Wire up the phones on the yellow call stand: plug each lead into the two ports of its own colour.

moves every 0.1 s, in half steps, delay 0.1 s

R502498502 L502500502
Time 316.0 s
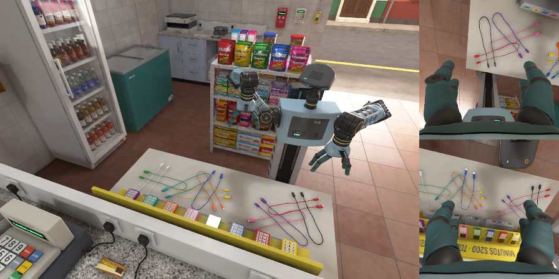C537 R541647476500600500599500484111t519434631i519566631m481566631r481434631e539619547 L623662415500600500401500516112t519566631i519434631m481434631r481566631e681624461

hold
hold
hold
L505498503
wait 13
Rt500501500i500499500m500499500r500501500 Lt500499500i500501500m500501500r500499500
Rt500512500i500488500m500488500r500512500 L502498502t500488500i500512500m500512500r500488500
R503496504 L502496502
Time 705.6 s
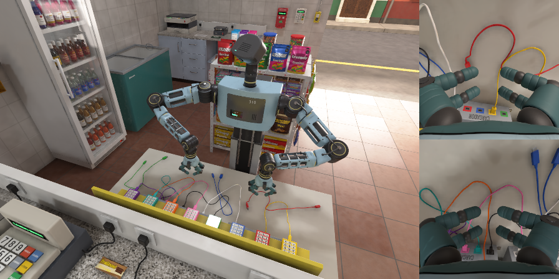C537 R481729470500600501598500481022t519481609i519519609m481519609r481481609e431648517 L572727436499600499598501479030t519523609i519477609m481477609r481523609e650658447

R639498414498472498500e579522352 L627432483502528498500
R639498414498472498500e591522364 L599446488502518498500
R637498412498474498500e602524378 L572462491
R628498420498480498500e605522396 L542476496
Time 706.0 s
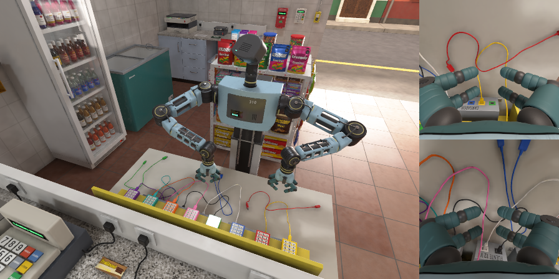C537 R503729456500600501600500497022t519481609i519519609m481519609r481481609e445652494 L592717433500600500593500464030t519523609i519477609m481477609r481523609e663643458

R615498428498486498500 L522486498
R592498445498492498500
R566498460
R538498477
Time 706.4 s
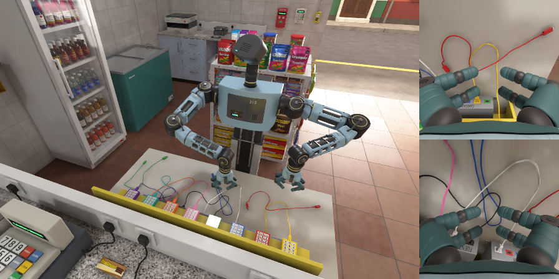C537 R522729444499600501600501505022t519481609i519519609m481519609r481481609e459655482 L596714432500600500593500463030t519523609i519477609m481477609r481523609e665641460

R518498489
hold
hold
hold
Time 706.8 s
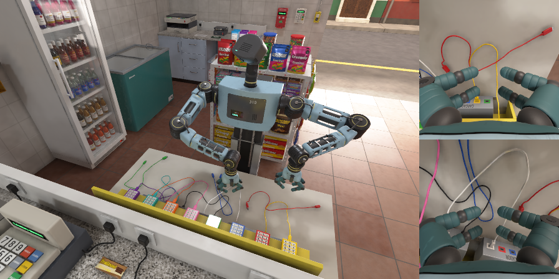C537 R525729442500600500600500505022t519481609i519519609m481519609r481481609e462655480 L596714433500600500593500463030t519523609i519477609m481477609r481523609e665641460

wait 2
R497500505
L497498505
R497500505
hold
L498500502
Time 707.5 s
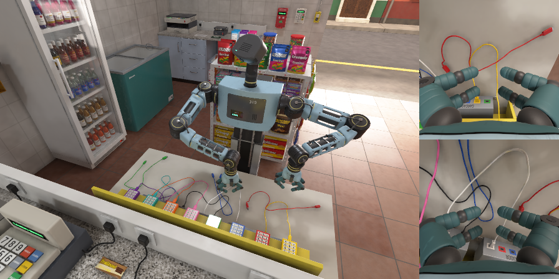C537 R525729442500600500600500505022t519481609i519519609m481519609r481481609e461655481 L595714433500600500593500463030t519523609i519477609m481477609r481523609e665641460

hold
hold
B500503500
B500513500
B500528500
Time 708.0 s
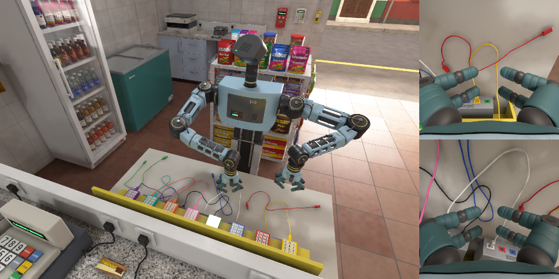C537 R526729442500600500600500505022t519481609i519519609m481519609r481481609e463655480 L596714432500600500593500463030t519523609i519477609m481477609r481523609e666641459

B500540500
B500545500
B501543500
B501535500
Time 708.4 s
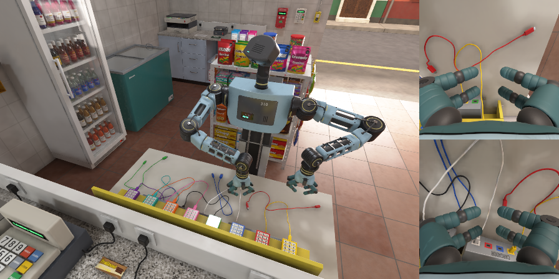C537 R544729435500600500600500505022t519481609i519519609m481519609r481481609e479655474 L614715425500600500593500463030t519523609i519477609m481477609r481523609e682641453

B500521500
hold
hold
hold
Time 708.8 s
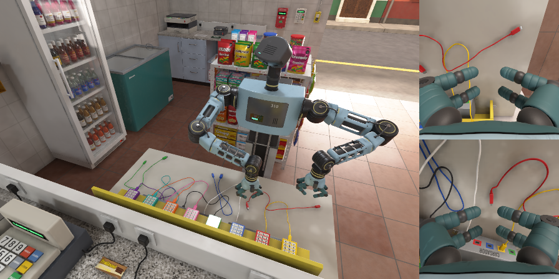C537 R547729433500600500600500505022t519481609i519519609m481519609r481481609e483655472 L618714424500600500593500463030t519523609i519477609m481477609r481523609e687641450

hold
hold
hold
hold
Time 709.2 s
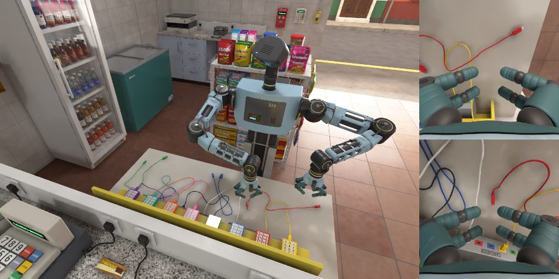C537 R548729433500600500600500505022t519481609i519519609m481519609r481481609e484655472 L618715424500600500593500463030t519523609i519477609m481477609r481523609e687641451

hold
hold
hold
hold
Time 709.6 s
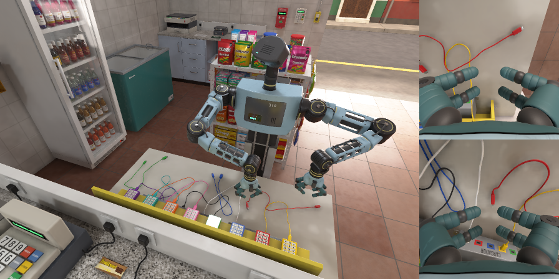C537 R547729433500600500600500505022t519481609i519519609m481519609r481481609e484655472 L618714424500600500593500463030t519523609i519477609m481477609r481523609e687641451

hold
hold
R501516496
R506536487
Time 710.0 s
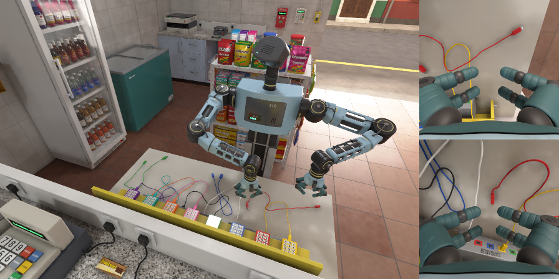C537 R548730433500600500600500505022t519481609i519519609m481519609r481481609e484655472 L618714424500600500593500463030t519523609i519477609m481477609r481523609e687641451

R510562478
R513576473
R513572473
R511558480
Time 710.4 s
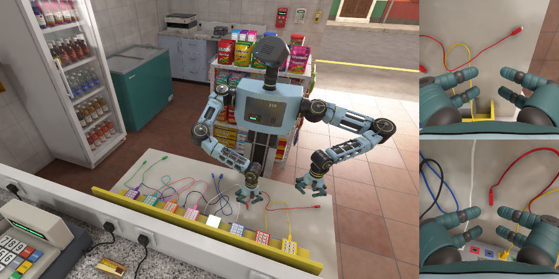C537 R550741429500600501600500505022t519481609i519519609m481519609r481481609e490661471 L618714424500600500593500463030t519523609i519477609m481477609r481523609e687641451

R506536487
hold
R500506498
hold
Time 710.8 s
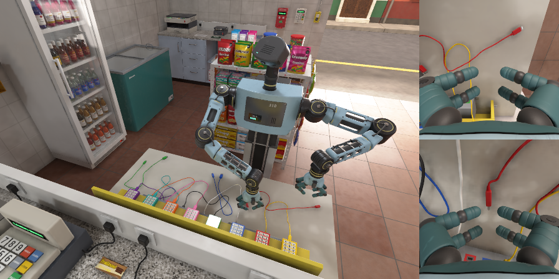C537 R550745427500600500600500505022t519481609i519519609m481519609r481481609e493663470 L618714424500600500593500463030t519523609i519477609m481477609r481523609e687641451

hold
hold
R498510502
R498522500500498500500
R498534500
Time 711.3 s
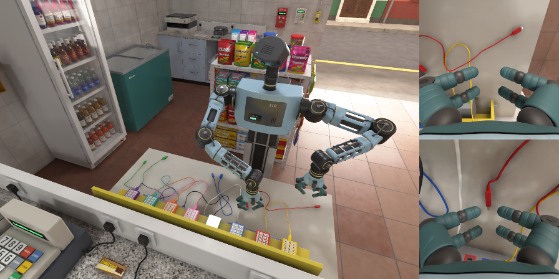C537 R550747427500600500600500505022t519481609i519519609m481519609r481481609e494664471 L618714424500600500593500463030t519523609i519477609m481477609r481523609e687641451

R500540498
R500538498
R498532500
hold
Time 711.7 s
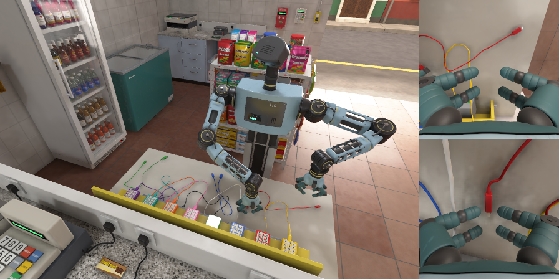C537 R550753426500600500600500506022t519481609i519519609m481519609r481481609e497667471 L618714424500600500593500463030t519523609i519477609m481477609r481523609e687641451

R498508502
hold
Rt500505500i500495500m500495500r500505500
hold
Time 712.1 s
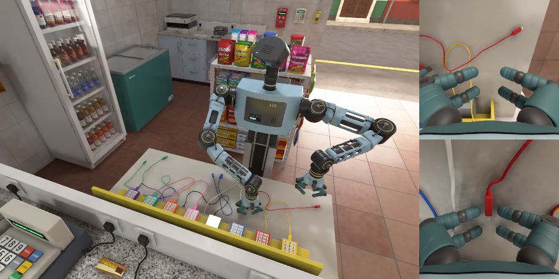C537 R550754426500600500600500506020t519482609i519519609m481518609r481482609e497668471 L618714424500600500593500463030t519523609i519477609m481477609r481523609e687641451

Rt500505500i500495500m500495500r500505500
Rt500505500i500495500m500495500r500505500
Rt500505500i500495500m500495500r500505500
Rt500505500i500495500m500495500r500505500
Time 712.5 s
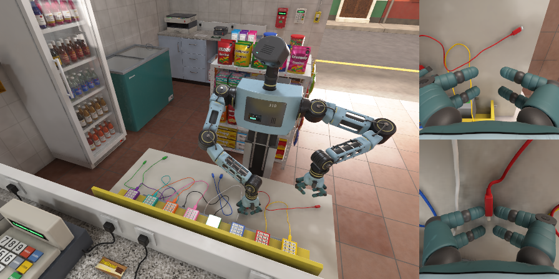C537 R550754426500600500600500506008t519488609i519513609m481512609r481488609e497668471 L618714424500600500593500463030t519523609i519477609m481477609r481523609e687641451

Rt500500499i500500501m500495500r500505500
Ri500501500m500495500r500505500
Rt500499499m500495499r500505499
Rm500495500r500505500
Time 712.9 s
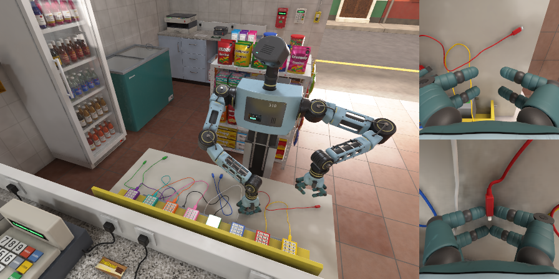C537 R550754426500600500600500506008t519488609i519513610m481507610r481493609e497668471 L618714424500600500593500463030t519523609i519477609m481477609r481523609e687641451

Rm500495499r500505499
Rm500494499r500506499
Ri500499499m500498498r500502498
Rt500507495i500488492m500488489r500512489
Rt500513489i500480482m500480478r500520478
Rt500516484i500477475m500476470r500524470
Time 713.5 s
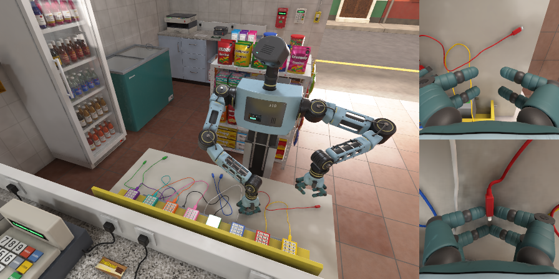C537 R550754426500600500600500506005t519490608i519511608m481505610r481495610e497668471 L618714424500600500593500463030t519523609i519477609m481477609r481523609e687641451

Rt500515486i500478477m500477472r500523472
Ri500479478m500477473r500522473
Rt500514488r500522474
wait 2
R498476502
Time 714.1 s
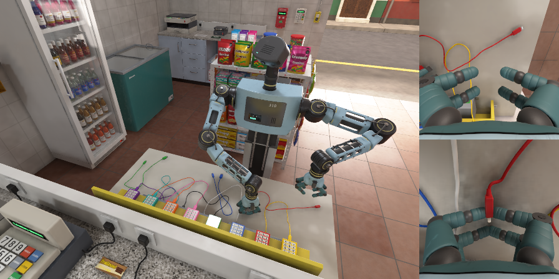C537 R550754426500600500600500506002t519491606i519510607m481504609r481496609e497668471 L618714424500600500593500463030t519523609i519477609m481477609r481523609e687641451

R498452502500500498500e482474493
R501428504503506491500e469466496
R501416504505512483500e456466502
R499414508512524463500
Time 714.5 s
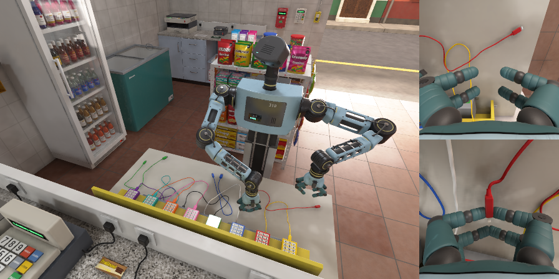C537 R551745426504600501600496503002t519491606i519510607m481504609r481496609e492663471 L618714424500600500593500463030t519523609i519477609m481477609r481523609e687641451

R498416513515534448500
R493422518515542434500
R490428524513546428500
R483434530509548427500
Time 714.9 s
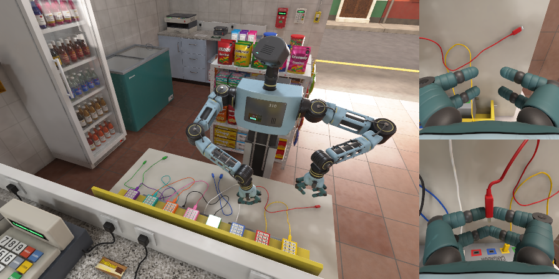C537 R551732429535594504592466482002t519491606i519510607m481504609r481496609e479663479 L618714424500600500593500463030t519523609i519477609m481477609r481523609e687641451

R479438532507546428500
R477444533503542436500
R477450531501534447500
R482466522499522464500
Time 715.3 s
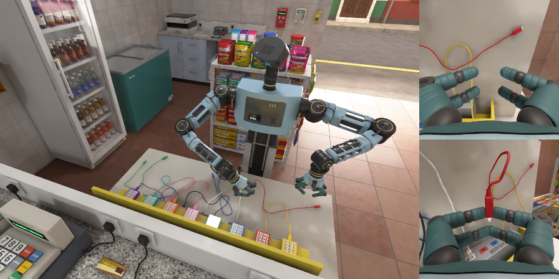C537 R549722433566575494568438461002t519491606i519510607m481504609r481496609e466667496 L618714424500600500593500463030t519523609i519477609m481477609r481523609e687641451

R488480514500512478500
R495492507500506490500
hold
hold
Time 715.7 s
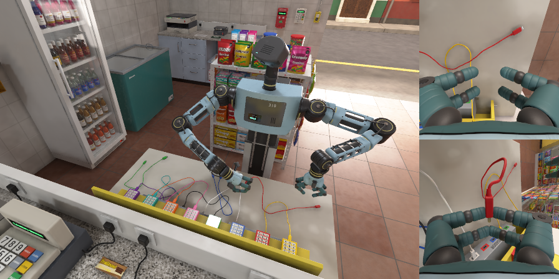C537 R547720435572569490560432458002t519491606i519510607m481504609r481496609e464667501 L618714424500600500593500463030t519523609i519477609m481477609r481523609e687641451

hold
L483496509501500504500i500501500m500501500r500499500
L466496516503498508500t500499500
L443494524506496513500
L428492531509494519500
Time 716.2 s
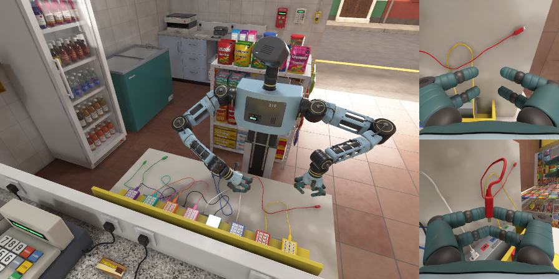C537 R547720435572569490559432458002t519491606i519510607m481504609r481496609e463667501 L615714425498600501593503464029t519523609i519478609m481478609r481522609e686643449

L413490538511494528500
L400488544514492534500
L393488548515490540500
L387488549518490543500
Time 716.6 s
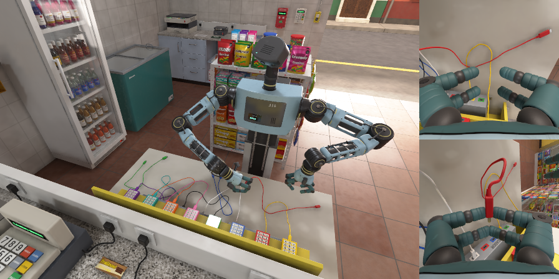C537 R547720435572569490559432458002t519491606i519510607m481504609r481496609e463667501 L600713431483598507593518468028t519522609i519478609m481478609r481522609e682647445

L387488549517490548500
L385486549517490550500
L387486549517488548500
L385484549516488546500
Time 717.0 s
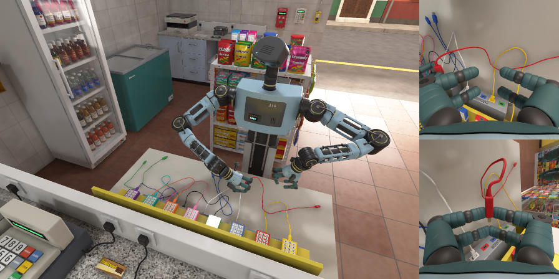C537 R547720435572569490559432458002t519491606i519510607m481504609r481496609e463667501 L581711439459590515587544476028t519522609i519478609m481478609r481522609e679653442

L387486549514490544500e462546480
L387488547512490543500
L396502543508492535500
L407516537507494527500
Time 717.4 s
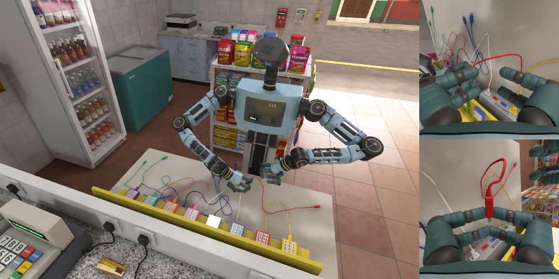C537 R547720435572569490559432458002t519491606i519510607m481504609r481496609e463667501 L565709445440578518577562484028t519522609i519478609m481478609r481522609e674659440

L424530530
L441538523
L458534516
L472528511
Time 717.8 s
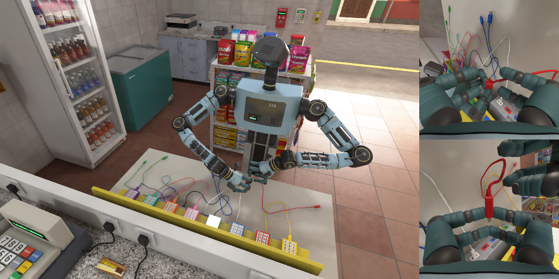C537 R547720435572569490559432458002t519491606i519510607m481504609r481496609e463667501 L550713451431570519569571488028t519522609i519478609m481478609r481522609e663670438

L485516505
L492508503
hold
hold
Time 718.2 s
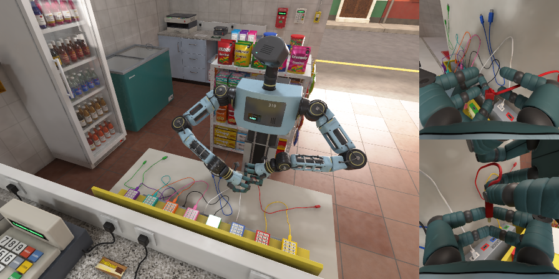C537 R547720435572569490559431458002t519491606i519510607m481504609r481496609e463667501 L547716451431570519569571488028t519522609i519478609m481478609r481522609e661672438

L500500502
hold
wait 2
L500500498
L497502494
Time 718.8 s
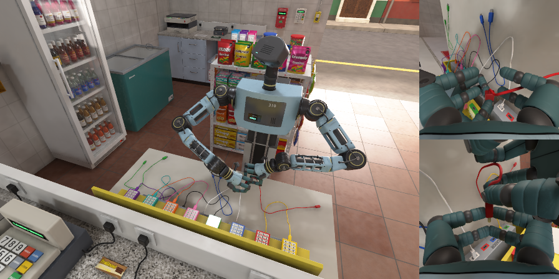C537 R547720435572569490559431458002t519491606i519510607m481504609r481496609e463667501 L547716451431570519569571488028t519522609i519478609m481478609r481522609e661672438

L496502491
L496502489
L496502489
L496504489
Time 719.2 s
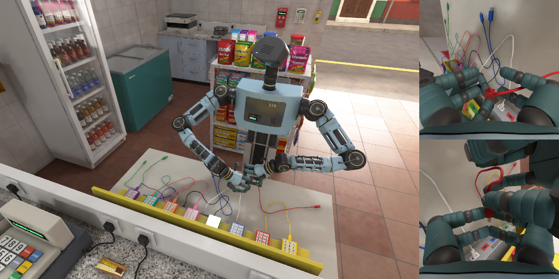C537 R547720435572569490559431458002t519491606i519510607m481504609r481496609e463667501 L546716450431570519569571488028t519522609i519478609m481478609r481522609e661672437

L497502492
hold
hold
Lt500495500i500505500m500505500r500495500
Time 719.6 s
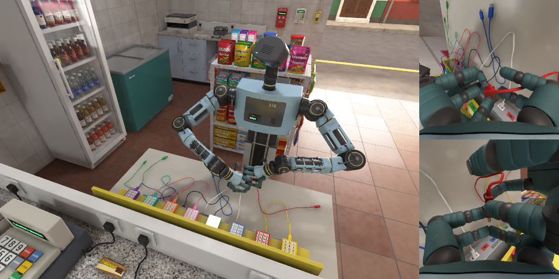C537 R547720435572569490559431458002t519491606i519510607m481504609r481496609e463667501 L546717448431570519569571488028t519522609i519478609m481478609r481522609e660672437

hold
Lt500495500m500505500r500495500
Lt500495500i500505500m500505500r500495500
Lt500495500i500505500m500505500r500495500
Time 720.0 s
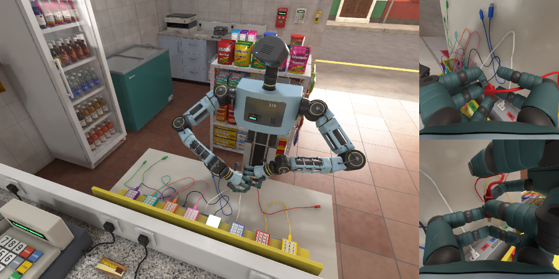C537 R547720435572569490559431458002t519491606i519510607m481504609r481496609e463667501 L546717448431570519569571488018t519517609i519483609m481483609r481517609e660672437

Lt500495500i500505500m500505500r500497500
Lt500495500i500505500m500499500r500501500
Lt500495500i500505500m500499499
Lt500495500i500505500m500499499
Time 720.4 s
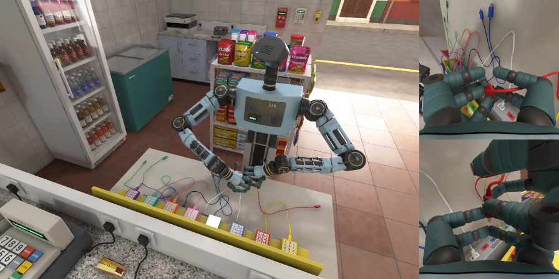C537 R547720435572569490559431458002t519491606i519510607m481504609r481496609e463667501 L546717448431570519569571488007t519511609i519488609m481485610r481516610e660672437

Lt500495500i500505500
Lt500495500i500505500
Lt500495500i500505500
Lt500495500i500505500
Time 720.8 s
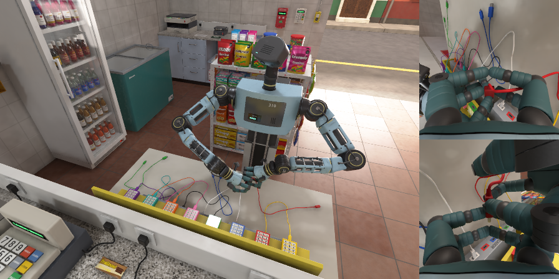C537 R547720435572569490559431458002t519491606i519510607m481504609r481496609e463667501 L546717448431570519569571488000t519506610i519493609m481484609r481517610e660672437

Lt500495499i500506499
hold
Lt500496497i500505496m500503499r500497498
Lt500491492i500513488m500512493r500488492
Lt500486485i500521478m500520484r500479483
Lt500482480i500525470m500523476r500476476
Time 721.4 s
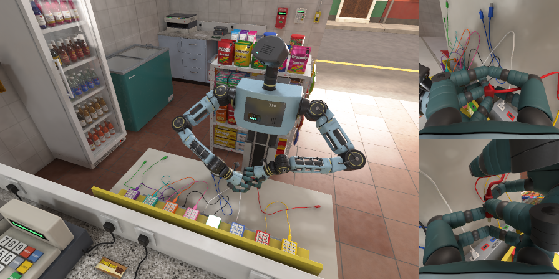C537 R547720435572569490559431458002t519491606i519510607m481504609r481496609e463667501 L546717448431570519569571488000t519504611i519493611m481486609r481515609e660672437

Li500524471
Lt500484483m500522477
Rt500508494i500488490m500486488r500514488
Rt500499500i500500499m500499500r500499500
Rt500498500i500502500m500502500r500498500
Rt500496500i500504500m500504499r500496499
Rt500490501i500510501m500515499r500487499
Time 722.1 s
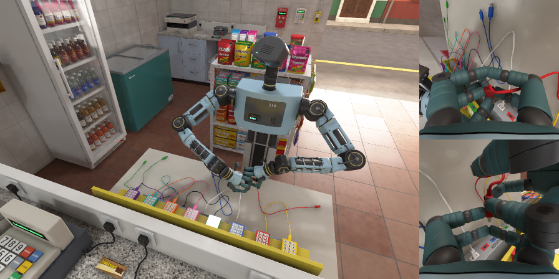C537 R547720435572569490559432458006t519489607i519512607m481506610r481493610e463667501 L546717448431570519569571488000t519503608i519494610m481488608r481514608e660672437

Rt500485502i500514501m500516499r500485499
Rt500490502i500511501r500487500
Rt500496501i500504501
hold
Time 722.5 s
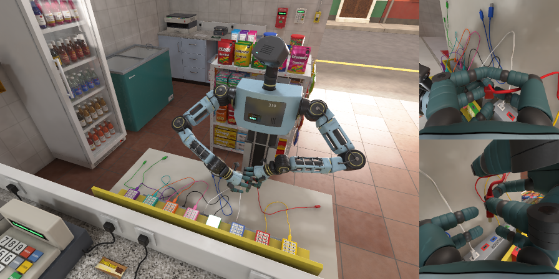C537 R547720435572569490559432458032t519476609i519524609m481521609r481479609e463667501 L546717448431570519569571488000t519503608i519494610m481488608r481513608e660672437

hold
R494498491
R481500471e505494485
R459486465
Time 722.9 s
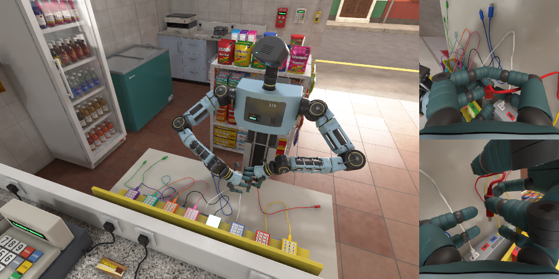C537 R546720433572569490559432458030t519477609i519523609m481523609r481477609e464667501 L546717448431570519569571488000t519503608i519494610m481488608r481513608e660672437

R439460477
R421444504499500504500
R411446536500498510500
R407462560502496520500
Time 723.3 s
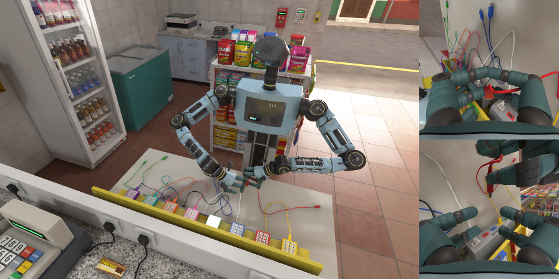C537 R535713432571570490561433458030t519477609i519523609m481523609r481477609e460662504 L546717448431570519569571488000t519503608i519494610m481488608r481513608e660672437

R408478578503496530500
R410488585505494540500
R411494589505494548500
R411496589505492552500
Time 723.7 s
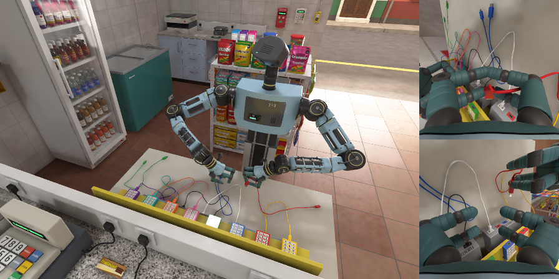C537 R519710445556582492573446459030t519477609i519523609m481523609r481477609e453654516 L546717448431570519569571488000t519503608i519494610m481488608r481513608e660672437

R409496590506492554500
R409496590506492556500
R409496590506494556500
R409496590506494554500
